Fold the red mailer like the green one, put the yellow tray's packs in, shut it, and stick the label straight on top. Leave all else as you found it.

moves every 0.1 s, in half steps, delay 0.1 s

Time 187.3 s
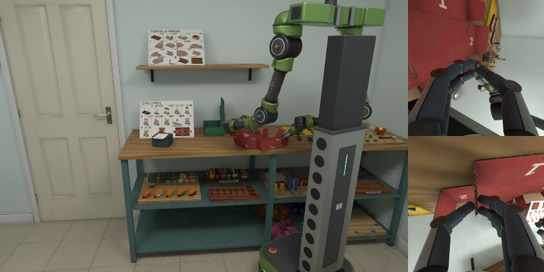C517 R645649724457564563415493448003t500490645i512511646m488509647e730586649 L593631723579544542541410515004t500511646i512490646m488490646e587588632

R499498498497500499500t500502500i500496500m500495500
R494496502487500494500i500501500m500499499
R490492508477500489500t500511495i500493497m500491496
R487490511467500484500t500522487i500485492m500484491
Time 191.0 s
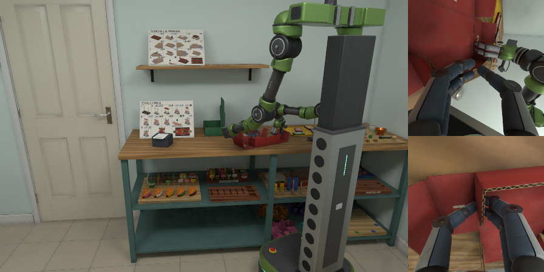C517 R634658743486599503412489455000t500496642i512511646m488510648e688590674 L593640722580543541541410515004t500511646i512490646m488490646e584586637

R500452500t500496500i500503500m500504499
R498412505500500500500t500487502i500509501m500510499 Lm500490503
R486394532497500499500i500507501m500508499 Lm500488504
R471400563494502496500t500490502i500504500 Lm500486504
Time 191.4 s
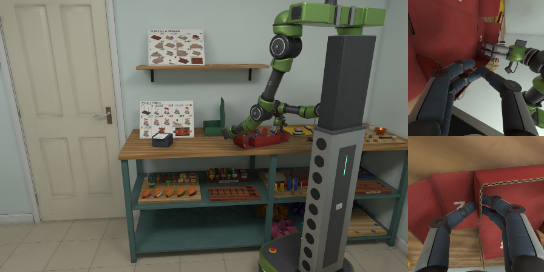C517 R634652743486599503412489455008t500490643i512515646m488515648e688589673 L592642722580544541542411515000t500511646i512490646m488499644e583585638

R455422596489502493500i500501500 Lm500484504
R445446617487504492500 Lm500483504
R443478622482502491500m500500499 Lm500482505
R445506617480502490500 Lm500480505
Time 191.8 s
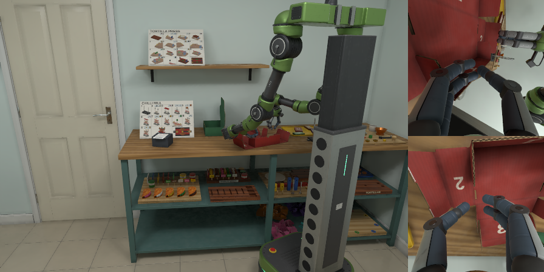C517 R628639755488599499411489456023t500480645i512520646m488521647e678585685 L592642722580545540543411515000t500511646i512490646m488498644e583585638

R460516586484500491500t500499501 Lm500479505
Lm500478505
Lm500477505
R499502504 Lm500476505
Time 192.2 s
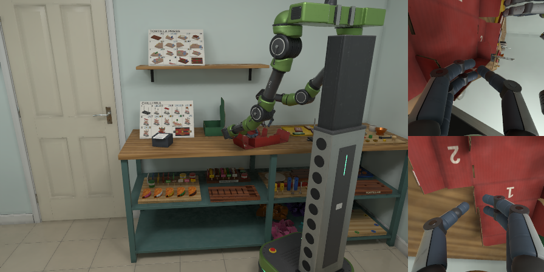C517 R621640770493599489410490457024t500479646i512520647m488520646e665573703 L592642722580545540543411516000t500511646i512490646m488497645e583586638

Lm500475504
Lm500475504
Lm500475504
Lm500474504
